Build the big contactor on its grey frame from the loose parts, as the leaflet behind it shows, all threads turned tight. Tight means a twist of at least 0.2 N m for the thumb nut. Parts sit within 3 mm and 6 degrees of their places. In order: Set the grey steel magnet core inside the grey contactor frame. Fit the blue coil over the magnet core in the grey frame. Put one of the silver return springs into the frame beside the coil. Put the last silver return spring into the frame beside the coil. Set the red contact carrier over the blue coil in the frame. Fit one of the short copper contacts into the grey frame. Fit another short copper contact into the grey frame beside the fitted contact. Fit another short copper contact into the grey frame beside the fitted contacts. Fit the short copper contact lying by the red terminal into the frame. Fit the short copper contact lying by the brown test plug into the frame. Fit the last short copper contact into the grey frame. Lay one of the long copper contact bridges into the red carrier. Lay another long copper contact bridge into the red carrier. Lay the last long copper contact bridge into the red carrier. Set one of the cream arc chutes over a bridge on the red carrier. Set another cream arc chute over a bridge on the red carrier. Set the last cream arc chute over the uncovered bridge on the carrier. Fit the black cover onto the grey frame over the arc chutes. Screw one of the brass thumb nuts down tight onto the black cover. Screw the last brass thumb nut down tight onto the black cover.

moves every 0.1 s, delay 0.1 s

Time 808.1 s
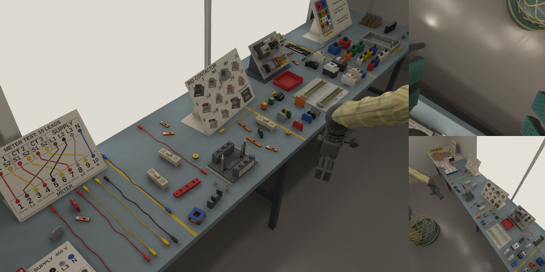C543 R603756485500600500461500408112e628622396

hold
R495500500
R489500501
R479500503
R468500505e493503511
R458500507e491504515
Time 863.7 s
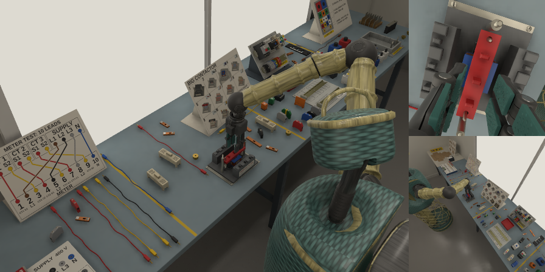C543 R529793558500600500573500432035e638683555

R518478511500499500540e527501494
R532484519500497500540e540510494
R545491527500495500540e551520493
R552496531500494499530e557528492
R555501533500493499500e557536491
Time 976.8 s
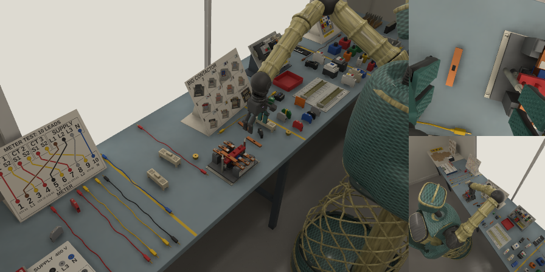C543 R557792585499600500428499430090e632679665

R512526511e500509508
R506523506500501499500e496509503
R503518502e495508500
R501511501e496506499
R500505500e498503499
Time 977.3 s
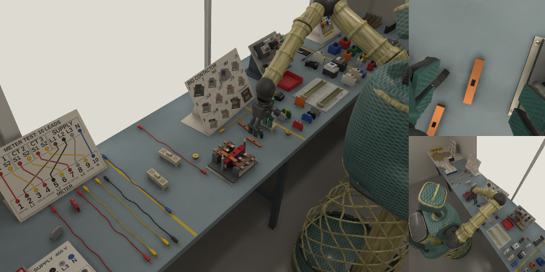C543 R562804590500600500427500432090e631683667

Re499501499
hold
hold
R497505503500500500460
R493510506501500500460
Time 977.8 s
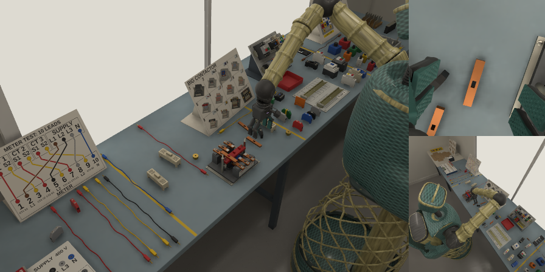C543 R561805590500600500427500432090e631684667

R490516509500499500460e494513502
R490521510500499500460e493517504
R493525508500500501473e492517502
R497526503e491515499
R500524500e491513497
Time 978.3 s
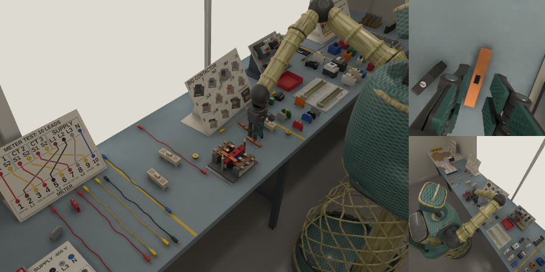C543 R557817594500600500428500431025e627692668

R500520500e492511497
R500515500500500500500e494508498
R500510500e496506499
R501505500
hold
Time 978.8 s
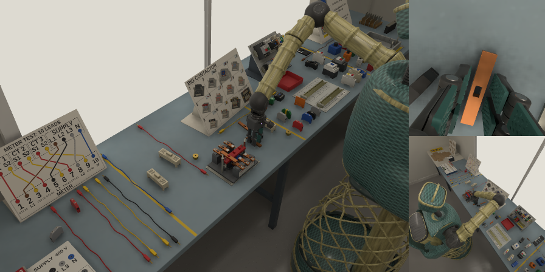C543 R557824594500600500428500431025e624696667

hold
R500500499500500500485
hold
hold
R500499500
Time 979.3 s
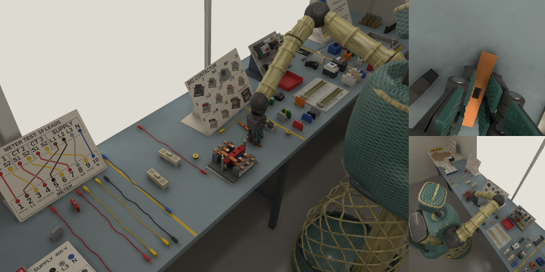C543 R557824594500600500428500431016e624696667

hold
R500499500500500500494
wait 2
R500492500
R500483500
R500472500e510486503
R500463499e513482503
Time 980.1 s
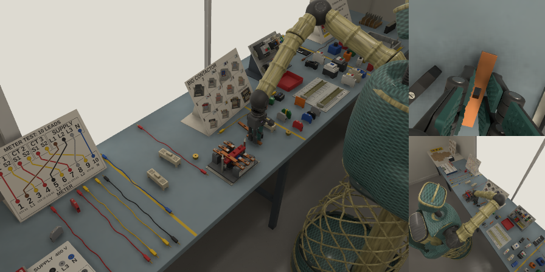C543 R557818594500600500428500431016e626692667

R498453497500499500500e515477502
R495447493e513475498
R490450485500498499500e505479491
R483458476e495486484
R475470465500498500500e483493474
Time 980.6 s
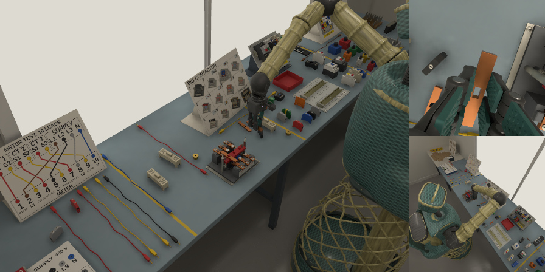C543 R553792588500600500429500429016e630681664

R470481458e475499467
R471493456500498500500e471506465
R473502459e472510467
R478512468500499501500e476513473
R483519476e480515479
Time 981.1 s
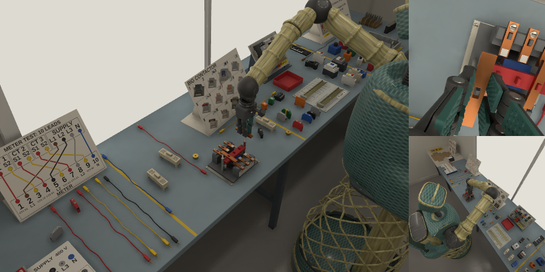C543 R539789566501600500431501427016e616684646

R490522486e486514487
R496522493e491511493
R499516499e495508498
R500511500
R501506500
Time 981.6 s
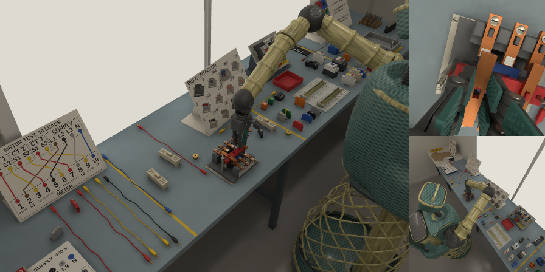C543 R536799562500600500432500427016e611690642

R501502500
R500499501
hold
hold
hold
R501505500
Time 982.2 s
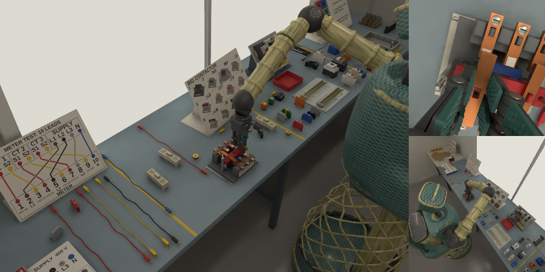C543 R536800562500600500432500427016e611690642

R501510500
R500510500
R500508500
R500508500
R500508500e498507502
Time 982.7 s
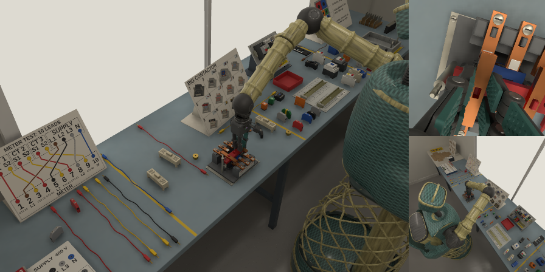C543 R536805562500600500432500427016e610692641

R500505500
hold
hold
R500501500500500500510
R500501500500500500507
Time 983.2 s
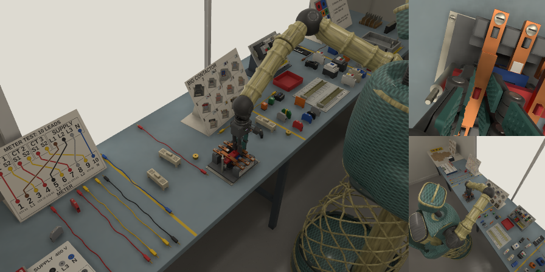C543 R536806562500600500432500427018e609693642

hold
hold
hold
hold
R500494500
R500485500
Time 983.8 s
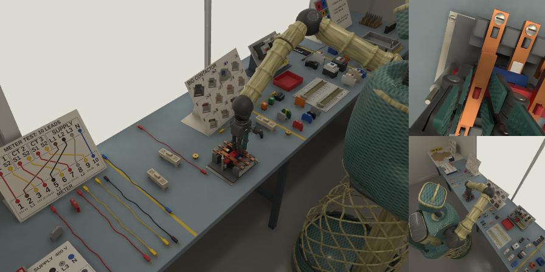C543 R536806562500600500431500427023e610693642

R500474500
R501467501e509485504
R502468504e510487508
R503474510500500500540e511488510
R507481523500501500540e516488518
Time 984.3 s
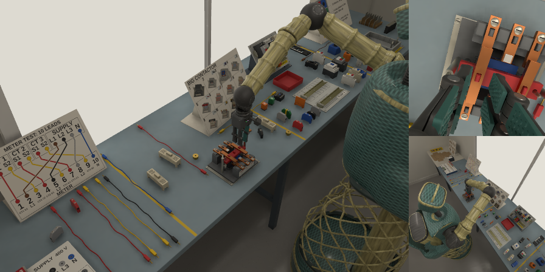C543 R536791564500600500432500427023e615685645

R511486537500502500540e522490528
R515492550500503500540e528492535
R517497557500504499528e531495539
R517501560500505499500e532497539
R517505559500505500500e532499537
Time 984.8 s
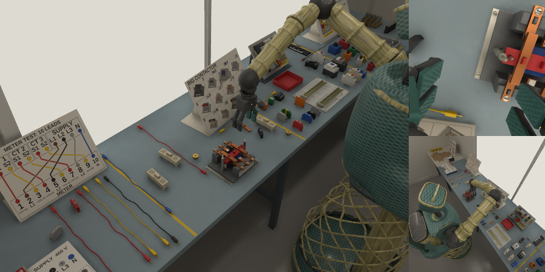C543 R543786588500600500428500431091e630681663

R517511554500505500500e528503533
R515516549500505499500e523507528
R511522539500504499500e515509520
R508526528501503500500e508511514
R505526517501502500500e502511508
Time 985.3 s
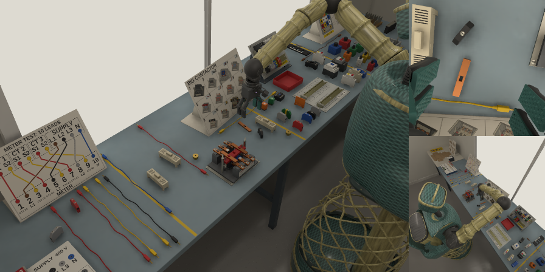C543 R550795614500600499422499437091e641685678

R503523508e497511504
R501517503501501500500e496508501
R500512500
R500506499
hold
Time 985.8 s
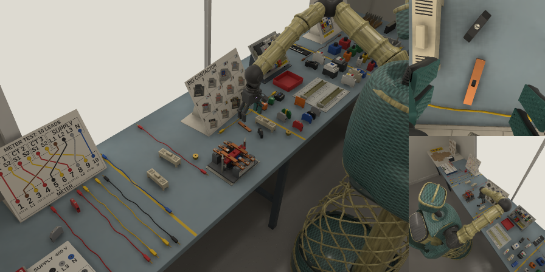C543 R552805618500600500421500439091e639689679

R500500500
hold
R500501500500500500460
R497504503500500500460
R494509507500500500460
R492516510500500500460
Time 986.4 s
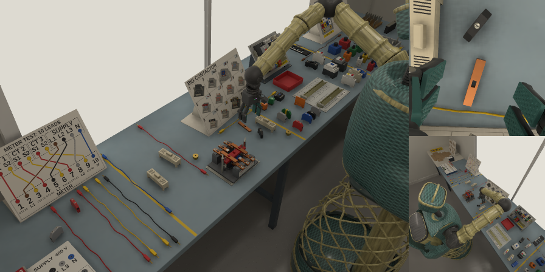C543 R551806619500600500421500439055e638691679

R491521511500500500478e493517503
R494524508e493518503
R497526504e493515501
R499524501500500500500e493513500
R500520499e494512500
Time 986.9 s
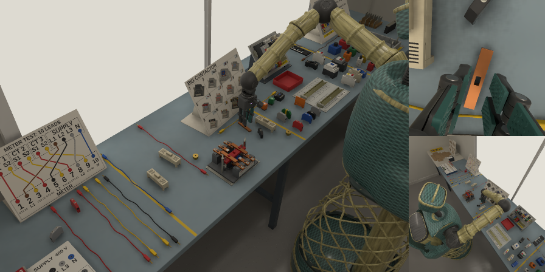C543 R547818623500600500421500439025e634699679

R500515499
R501510500
R500505500
hold
hold
